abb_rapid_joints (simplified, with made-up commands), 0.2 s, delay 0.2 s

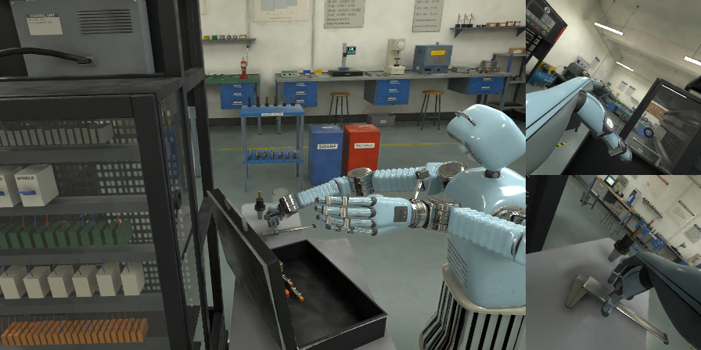R joints 74 43 -70 51 -144 83 -80, 696 -386 28, 0 0 -100, 35 -94 0, 54, tips 16 54 128, 25 124 127, 6 124 127, -11 125 122, -28 128 106. L joints -67 115 89 144 12 -80 171, 507 247 460, 84 -52 -16, -55 -78 -31, 108, tips 16 -23 126, 25 -155 127, 7 -155 127, -11 -156 122, -28 -156 103. Torso joints 353. Camera 593 987 817, 10 -93 -37, -100 -10 -2
T_ROB_R: MoveAbsJ [73.7,43.2,-70.4,50.6,-144.1,82.5,-79.8], v10, fine, tool0;
T_ROB_R: g_MoveTo 53.8;
T_ROB_R: Set_thumb [16.3,53.8,127.8];
T_ROB_R: Set_index [24.8,123.8,127.3];
T_ROB_R: Set_middle [6.4,124.3,127.2];
T_ROB_R: Set_ring [-11.2,125.3,122.4];
T_ROB_R: Set_little [-27.6,128.0,106.1];
T_ROB_L: MoveAbsJ [-67.1,115.5,88.9,143.9,12.0,-79.5,171.0], v10, fine, tool0;
T_ROB_L: g_MoveTo 108.0;
T_ROB_L: Set_thumb [16.1,-22.8,126.3];
T_ROB_L: Set_index [24.9,-155.3,127.3];
T_ROB_L: Set_middle [6.5,-155.1,127.3];
T_ROB_L: Set_ring [-11.3,-155.8,122.4];
T_ROB_L: Set_little [-28.0,-155.7,103.1];
Set_torso [353.0];

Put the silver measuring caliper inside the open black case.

T_ROB_R: MoveAbsJ [73.1,42.3,-70.8,49.5,-144.5,81.5,-79.3], v30, fine, tool0;
T_ROB_R: g_MoveTo 54.2;
T_ROB_R: Set_thumb [16.4,53.5,127.7];
T_ROB_R: Set_index [24.8,123.9,127.3];
T_ROB_R: Set_middle [6.3,124.5,127.2];
T_ROB_R: Set_ring [-11.3,125.1,122.4];
T_ROB_R: Set_little [-27.6,128.3,106.1];
